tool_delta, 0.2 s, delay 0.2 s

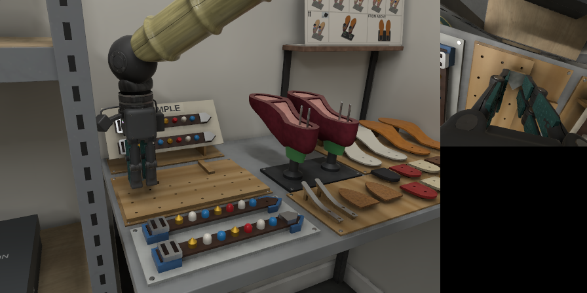R -157 283 589, 0 100 0, -42 0 91, 25. Camera 325, 1 35 94, 100 -2 0

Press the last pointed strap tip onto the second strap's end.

R418448492500500500476
